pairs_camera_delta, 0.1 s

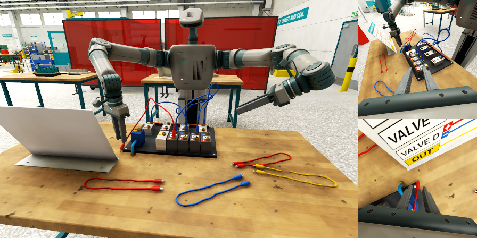R -267 89 877, 4 92 40, -74 -24 62, 34. L 243 -39 733, -73 36 58, 48 -33 81, 34. Base. Camera 1327, 0 -93 -36

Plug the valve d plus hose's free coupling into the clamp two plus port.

R: position x=+0 y=+2 z=+1 rotation rx=+0.0 ry=-0.1 rz=+0.0 | L: position x=+0 y=+0 z=+0 rotation rx=+0.0 ry=+0.0 rz=+0.0 | base forward=+0 left=+0 turn_left=+0.0
